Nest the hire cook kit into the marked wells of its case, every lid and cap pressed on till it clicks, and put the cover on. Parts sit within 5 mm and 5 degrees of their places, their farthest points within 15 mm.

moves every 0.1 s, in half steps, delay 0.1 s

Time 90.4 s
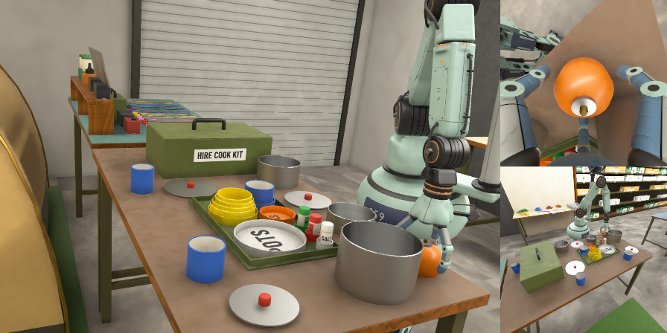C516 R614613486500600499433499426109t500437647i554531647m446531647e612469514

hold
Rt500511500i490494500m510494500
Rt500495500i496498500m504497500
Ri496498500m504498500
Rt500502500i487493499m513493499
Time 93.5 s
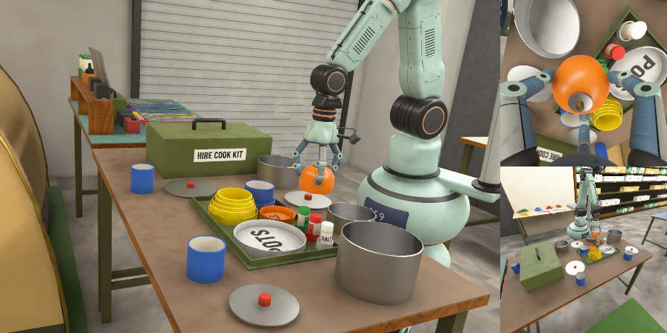C516 R547585533500600499413500451083t500445647i540524647m460524647e599455552

R411546525500510502500t500517499i483487496m517486496
R428562520500508502500
R451564512502506502500
R477554506i484486496m516485496
R492540503
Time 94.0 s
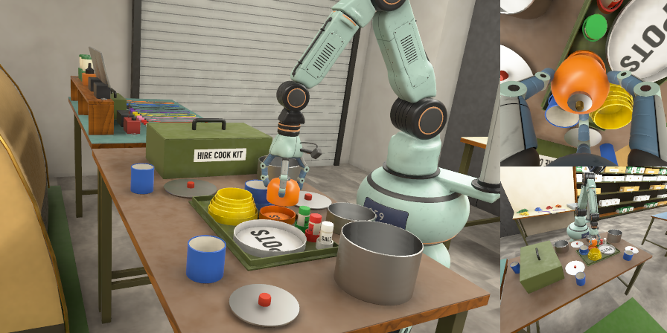C516 R530599538500600500410500457083t500445647i540523647m460523647e578465548

R498524502
R500510500
hold
Ri485486496m515485496
R500500500
hold
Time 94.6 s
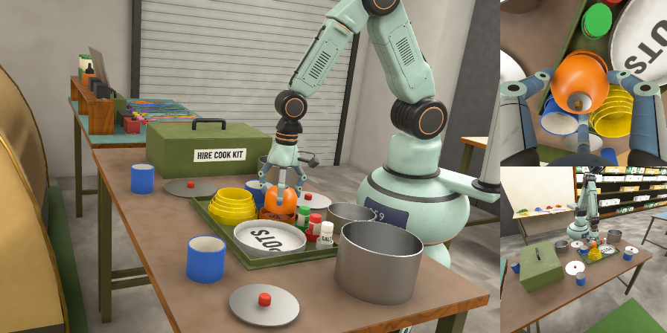C516 R530603538499600500410499457083t500444647i540522647m459522647e576467548

R498504498
R493512497498500502500i486485496m515485496
R491520497
R496528499
R498530498t500518499i486486496m514484496
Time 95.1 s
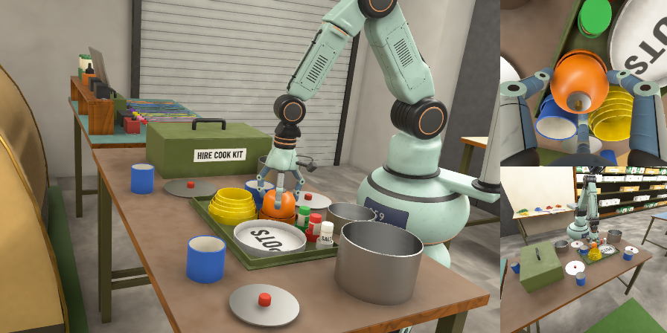C516 R529608537498600499410498457083t500444647i541522646m460522647e572470547

R500520498
R500510500
Ri488486497m513485496
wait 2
Rt500509500i494493499m507492499
Rt500501500i499500500m500500501
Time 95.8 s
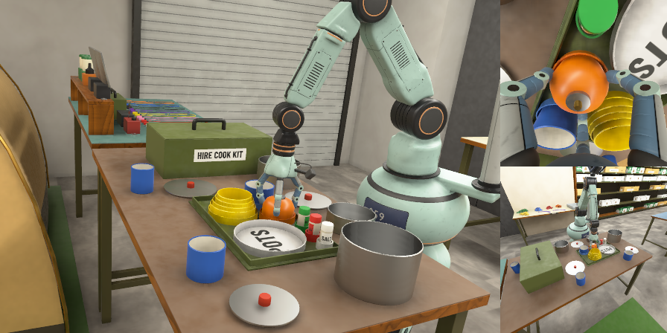C516 R528610537498600500410498457084t500443647i540521646m459521647e570472546

Rt500498500i502501500m498501500
R500496500t500496500i504502500m497502500
R500484500t500493500i512507500m489507499
R500472500i510507500
R499462496t500501500i506505500m494505500
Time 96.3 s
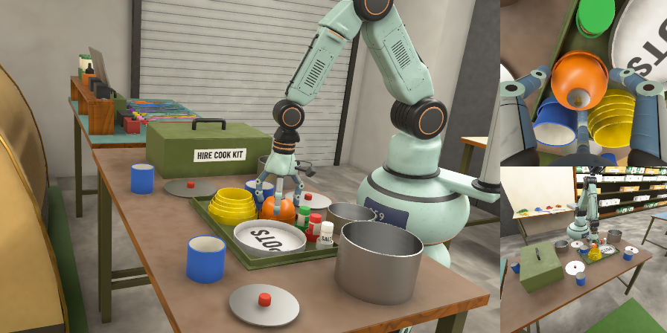C516 R528607537498600499410498457103t500435647i550528647m450527647e573470547

R497454492500498498500t500505500
R491458483500494498500m500501500
R488464476500492500500
R482470464500488500500
R476476451500484500500
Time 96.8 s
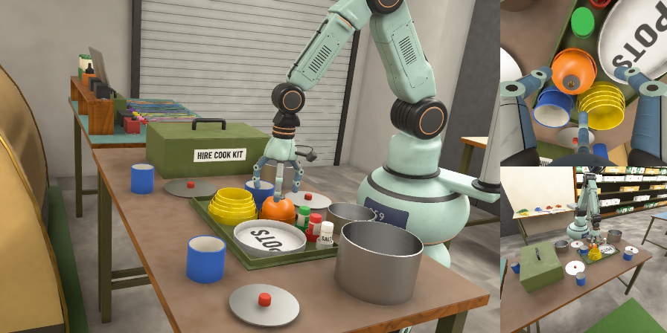C516 R526596532498600499413498451103t500440647i551529647m448529647e579466547

R467486436500480500500
R461492423500476500500
R455498414500472500500
R453500410500470500500
R452502407500468500500
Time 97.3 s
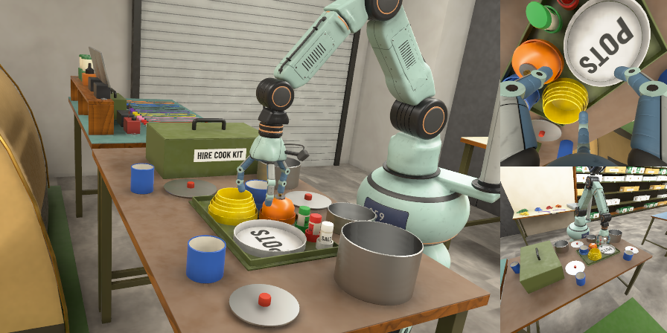C516 R515594510499600500427499432103t500440647i551529647m448529647e573473538

R454504406498468500500
R454504408498470500500
R452504409498470500500
R452504407498470500500
R452504407498470500500
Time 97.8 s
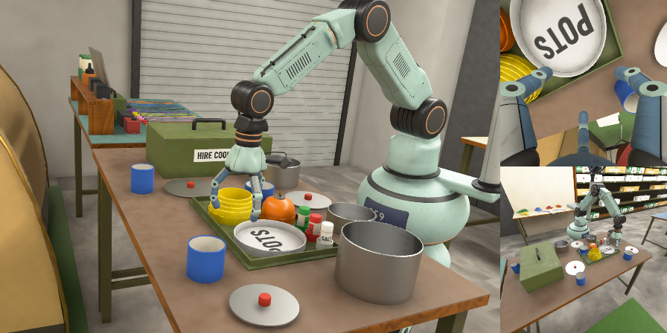C516 R502595484500600500450500413103t500440647i551529647m448529647e564488525

R452502409498470502500
R455502410498470502500
R458504418498472500500
R464504431498478500500
R474500452498486502500
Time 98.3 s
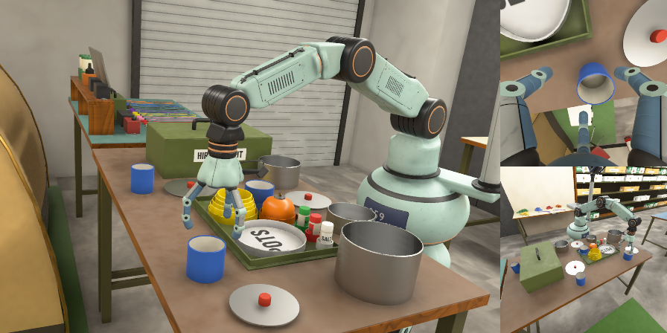C516 R490595462501600499474500403103t500440647i551529647m448529647e557513514

R483498470498490502500
R491498485
hold
hold
R500500500500500500500
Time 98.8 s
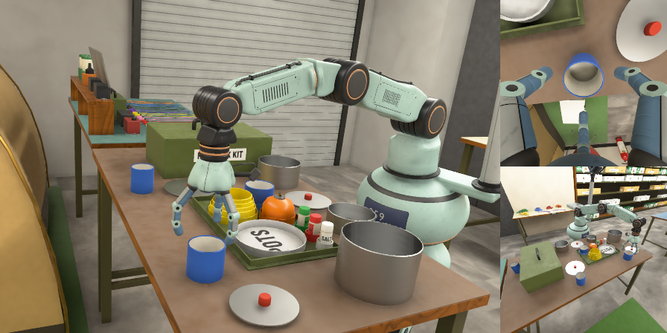C516 R488595458500600499479499402103t500440647i551529647m448529647e556520512

hold
hold
R500518500
R498536500t500505500i493496500m507496500
R498538500t500502500i498499500m502499500
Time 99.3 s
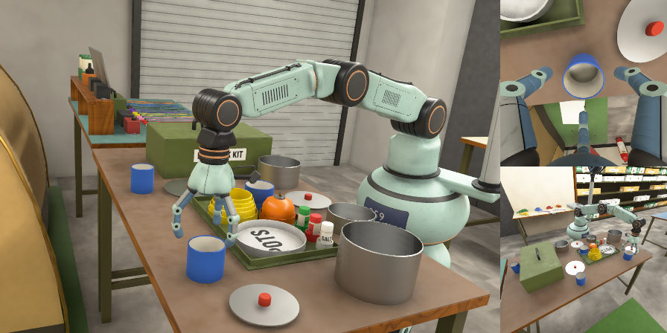C516 R488599458500600499479499402100t500441647i550529647m450529647e555522511

R500528500t500506500i491495500m509495500
R502518500t500499500i502501500m498501500
Ri503502500
hold
hold
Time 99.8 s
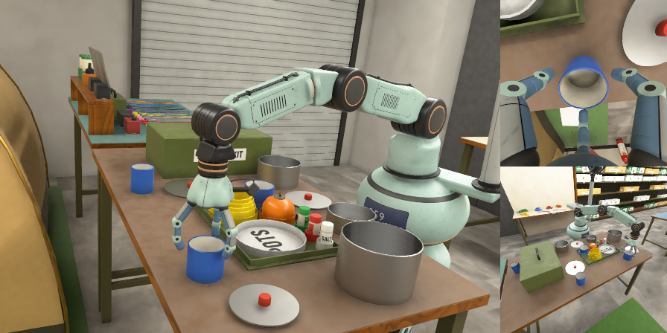C516 R488603458500600499479499402098t500443647i549528647m451528647e555524511

Rt500507500i495497500m505497500
Rt500513500i490494500m510494500
Ri490494500m510494500
Rt500510500i490495500m510495500
Rt500502499i496498499m505498499
Rt500507498i491495498m510494498
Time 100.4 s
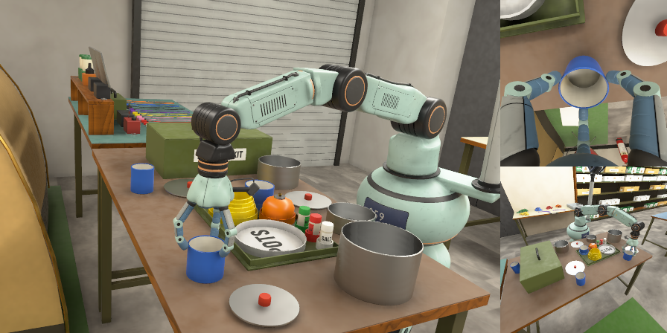C516 R488603458500600499479499402076t500454647i540523647m460523647e555524511

Rt500512497i484491496m517490496
Ri483491496m517490496
R500498500t500512498
R498486500
R498468502
R502446512
R506430525
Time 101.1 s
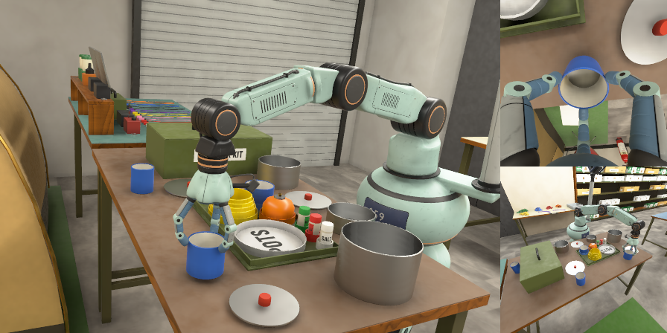C516 R488599458500600499479499402074t500455646i539522646m460523646e556519512

R515434552
R521446580
R526456595
R529468601
R529478603
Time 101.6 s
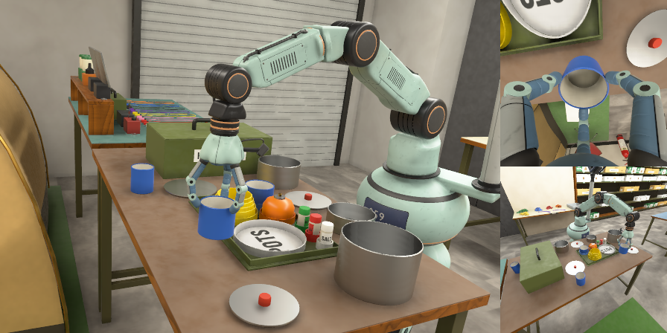C516 R493584477499600498479498402074t500455646i539522646m460523646e563491525

R527482605
R527486605
R529490603m516489497
R529492603
R527494601
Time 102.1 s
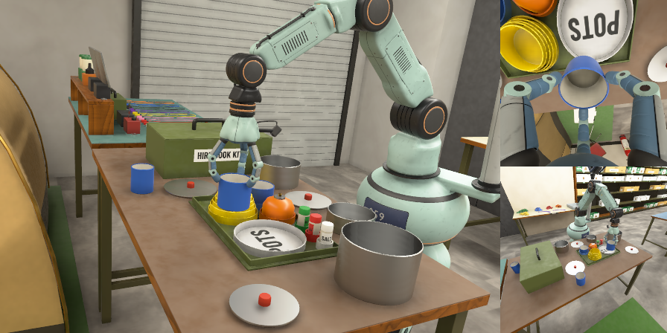C516 R501580506499600498479498402074t500455646i539522646m460522646e571474539

R527494601
R527494605
R527494605
R527494605
R529494605
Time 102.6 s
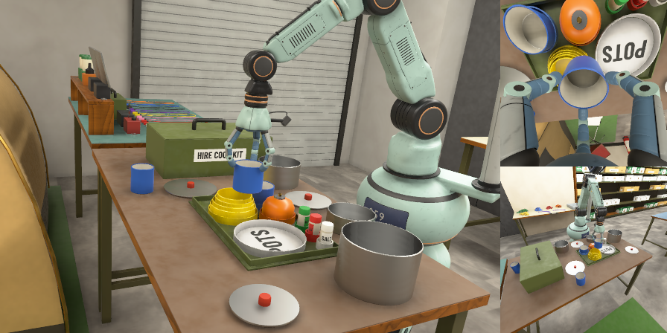C516 R509578535499600499479499402074t500455646i538522646m460522646e579465551

R527494603
R526498597
R522504586
R516516560
R509522533i485491497m517490496
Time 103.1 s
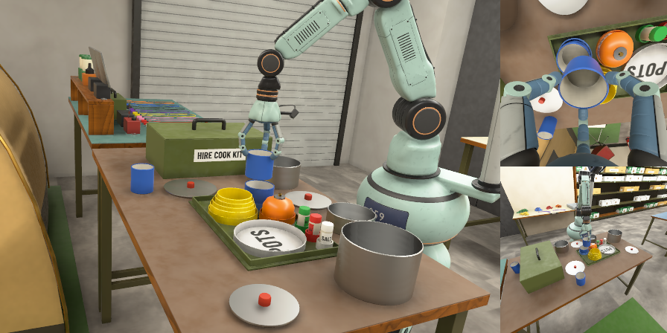C516 R516578561499600499479499402074t500455646i538522646m460522646e583461560

R504520513
R501514504
hold
R500502500
hold
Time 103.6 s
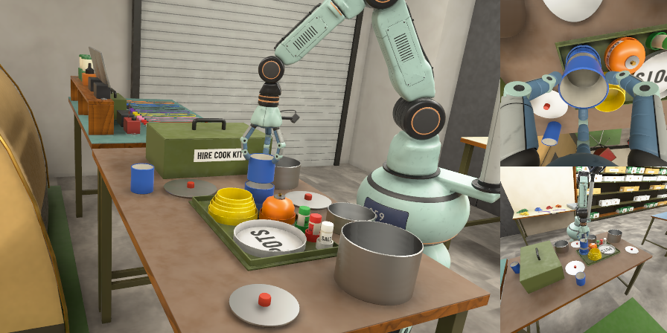C516 R517583564499600499479499402074t500455646i539522646m460522646e581462560

hold
R502512500500498502500
R502528500
R502548500
R500562500
R500562500
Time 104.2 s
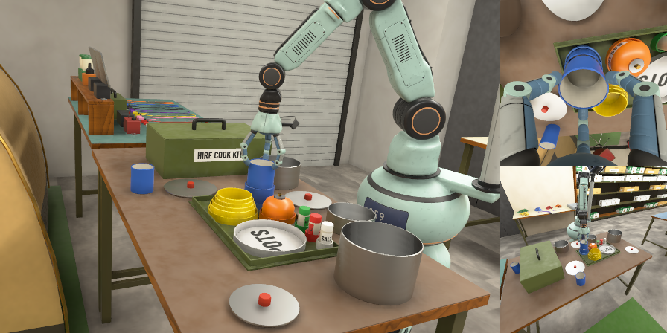C516 R517591564499600500480499402074t500455646i539522646m460522646e575465560

R500552502
R500536502
R502522500
hold
hold
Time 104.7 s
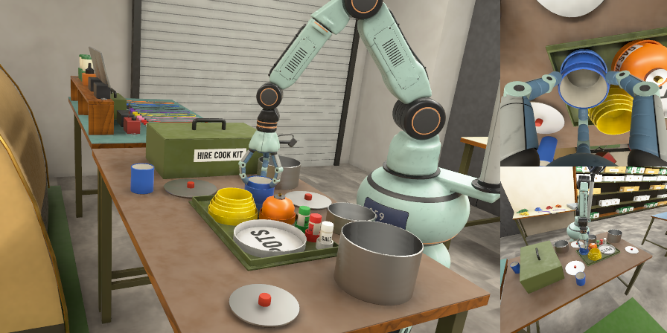C516 R517601564499600500480499402074t500455646i539522646m460522646e570470560

R500500500
hold
Rt500509499i489493498m513492498
R500498500t500503500i496498500m504497500
Rt500499500i501501500m499501500
Rt500497500i503502500m497502500
R500496500t500495500i504502500m496502500
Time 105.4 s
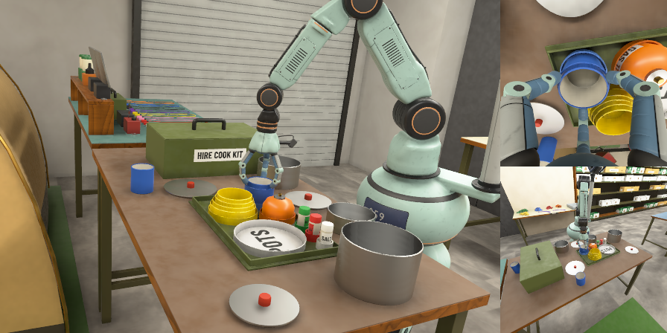C516 R517601564499600500480499402078t500453646i541523646m458523647e570469560

R500486500t500484500i514508500m486508500
R503474495t500474500i523513500m478513500
R513460478t500474501i526515500m475515500
R525452457
R540456437t500491499i508505499
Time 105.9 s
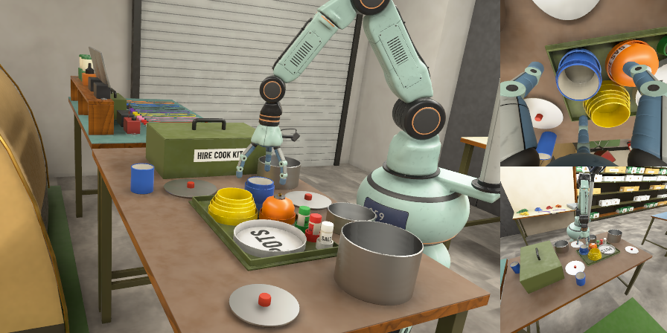C516 R520593559498600500480499402142t500422648i569539647m430540647e577464558

R550468423t500495499
R553478416t500498499
R555486416
R555490414
R555492414
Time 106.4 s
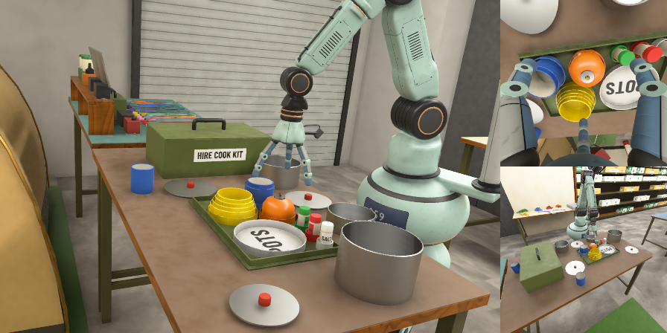C516 R534587536498600500480500402142t500418646i571541646m428541647e590459551

R555494414
R554496412
R554496410
R554498412
R555498414
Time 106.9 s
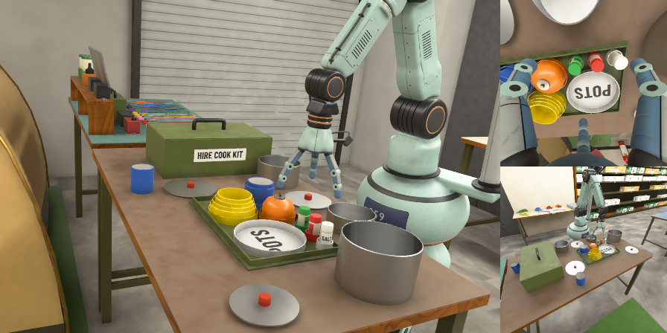C516 R550586512498600500480500402142t500418646i571541646m428541647e597458545

R555496414
R552496412
R554498410
R554498412
R554498412
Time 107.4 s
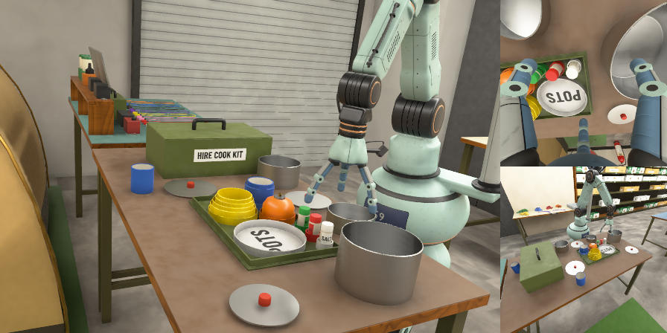C516 R565585487499600500479499402142t500418646i571541646m428541647e600459536

R554496412
R553498414
R546504423
R539510439
R524514462
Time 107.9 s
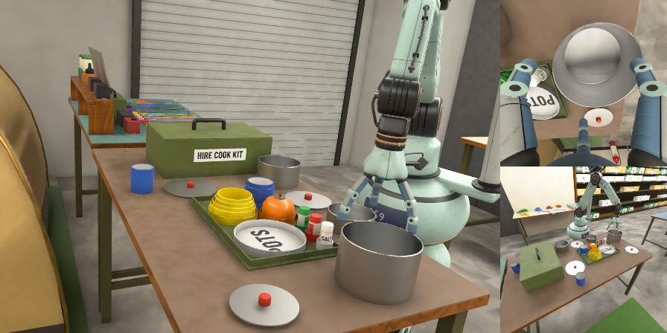C516 R578585466499600500479499402142t500418646i571541646m428541647e602464525

R513516482
R505512493
R500504498500500498500
hold
hold
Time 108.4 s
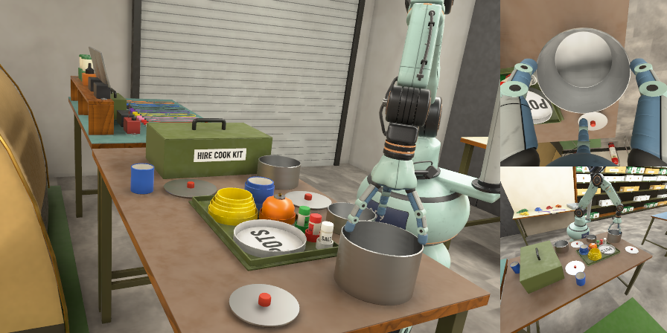C516 R580587463500600499479499402142t500418646i571541646m428541647e602465523

Rt500499500
Rt500495498i504503498m496502498
Rt500486492i512508493m488507492
Rt500479485i520512486m481512486
Rt500479484i520511485m480512485
Ri514507488m487508488
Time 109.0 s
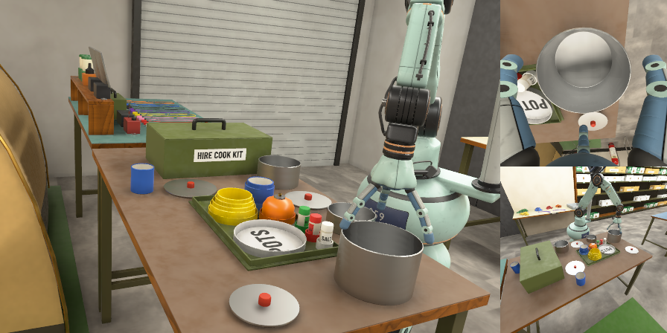C516 R580587463500600499480499402142t500397633i589552635m411552635e602465523

hold
Rt500498498
Ri501501499m498501497
R500502500t500504503i496499502m501499499
R500512500t500503502i496498504m500500499
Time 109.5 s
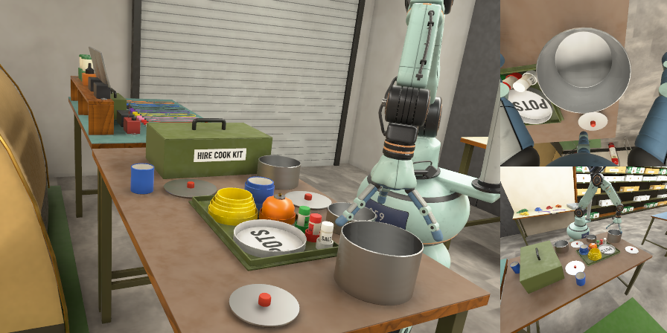C516 R580587463500600499480499402142t500392628i594554630m408553633e602465523

R500524500t500503503i497498502m501499499
R500536500t500503502i495497504m502499501
R500542500t500501501i500500499m500500499
R500534500i501501499
R500522500
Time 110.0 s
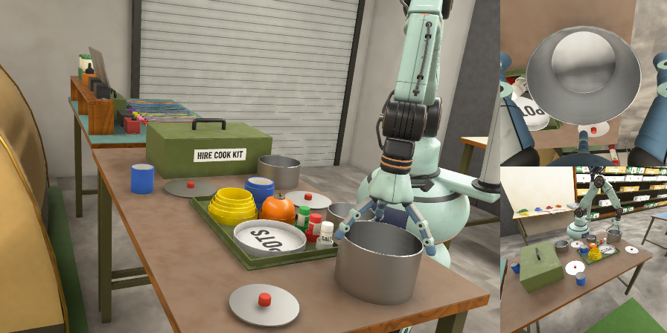C516 R580596463500600499480499402142t500395631i590552632m409552632e600469518

R500510500
hold
hold
Rt500507506i494497504m506497504
Rt500513510i489494508m511494508
Rt500513510i490494508m511494508
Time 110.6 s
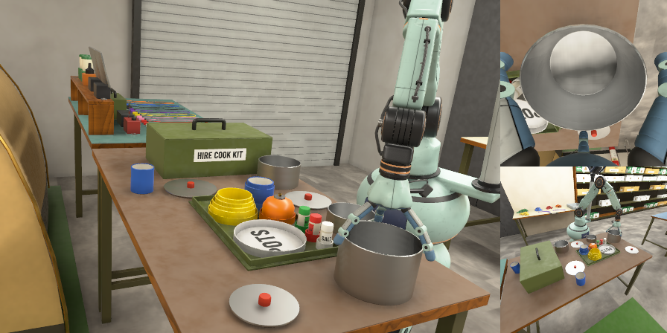C516 R580598463500600499480499402142t500402636i586550635m414550636e600470517

Rt500513508i491494507m510494508
Rt500502501i496497503m503498502
Rt500513505i481489508m518489508
Rt500526508i464479510m536479510
Rt500534509i455474509m545474509
R500500500
R500488500t500533508
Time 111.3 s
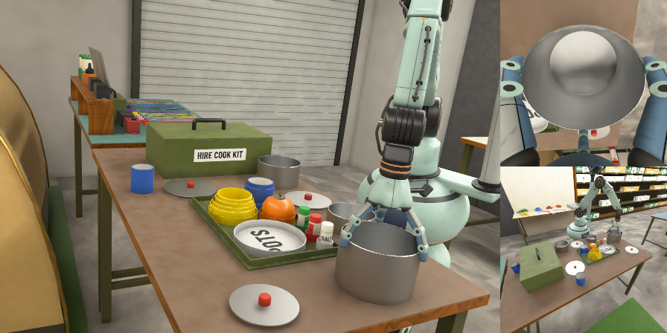C516 R580597463500600499479499402142t500410641i578545641m422545641e600470517

R498472500
R496448501
R488426502
R464420506
R441428510
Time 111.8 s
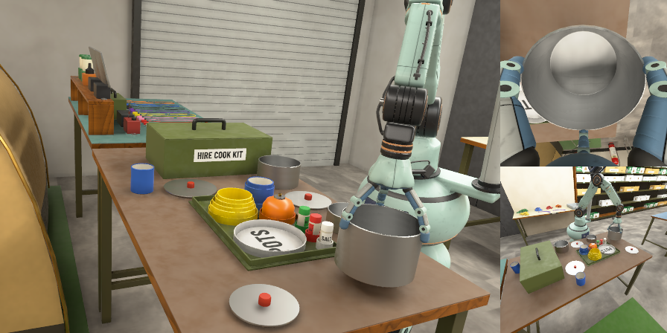C516 R576583464500600499479499402142t500410641i578545641m422545641e602464525

R419450511
R407474515
R402488522
R402492532t500533509i458476509m542474509
R410496543
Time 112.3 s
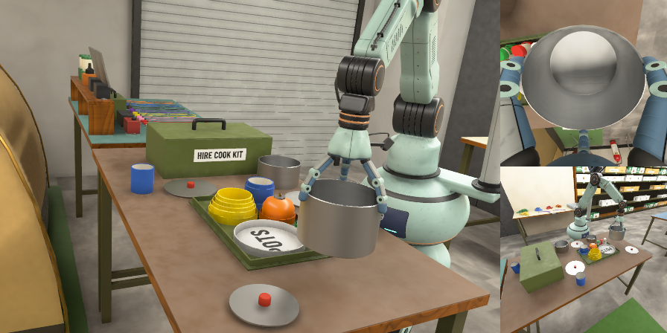C516 R551575470500600499480499402142t500410641i578545641m422545641e594465528

R418496556
R426494567
R435496576
R442502580
R447510582
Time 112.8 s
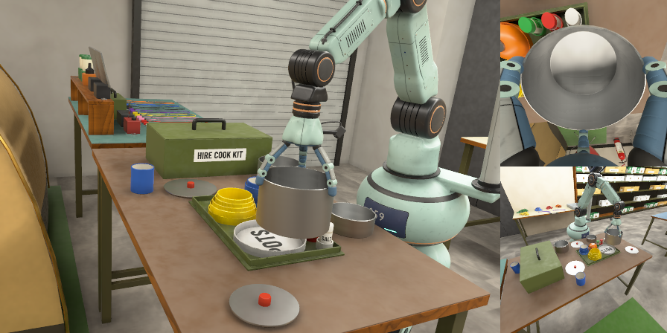C516 R531575489500600499480499402142t500410641i578545641m422545641e587465535

R456528568
R468544550
R482546527
R495534509
R500522502
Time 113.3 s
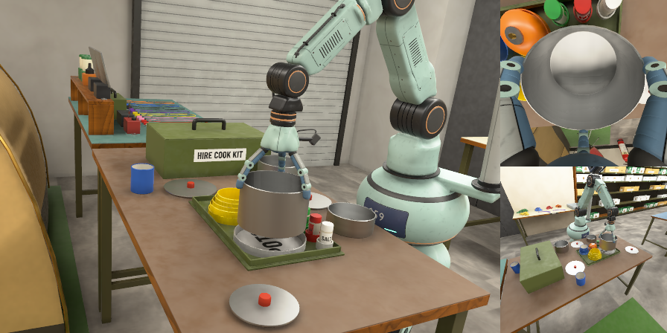C516 R523585500500600499480499402142t500410641i578545641m422545641e581468536

R502512500
Rt500534509i459476509
hold
R500498500
hold
R500500500
R502508502500500502500t499535509i460476509m541474509
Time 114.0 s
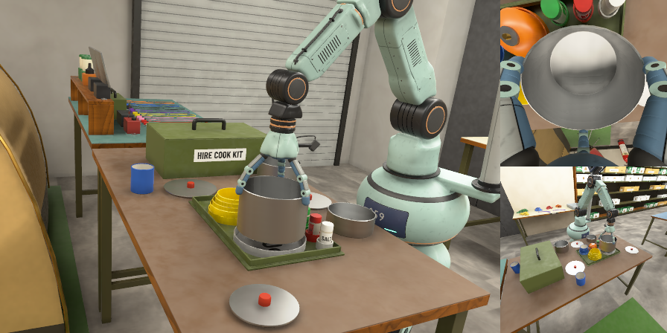C516 R523587500499600500480499402142t500410641i578545641m422545641e580469536

R504520501499502504500
R502528500
R500532500500500502500
R500526500
R500516500
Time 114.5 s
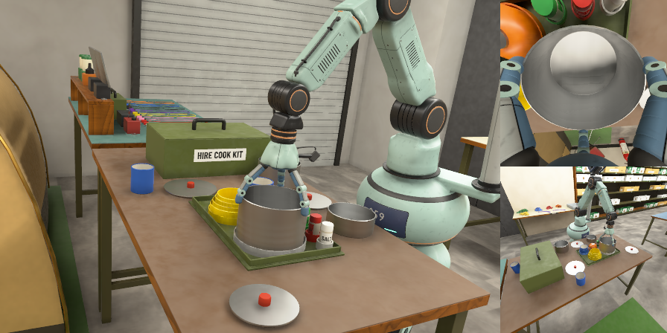C516 R524595500497600499479499402142t500410641i578545641m422545641e578471534

hold
hold
R500502500t499526508i470482509m531480509
Rt500509504i490494505m510493505
R502500502t500499499i501500499m499500499
R502498502t500497498i502501498m498501498
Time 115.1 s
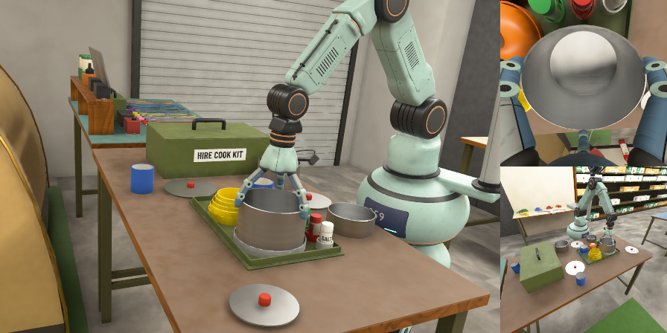C516 R524596500498600499479499402142t500409640i579546640m421545640e577472534

R500488500t500496497i504502497m497502497
R500474498t500490492i509505494m492505494
R500460498t500493495m493505495
R498456500t500496498i503501498m497502498
R500472500t500500501
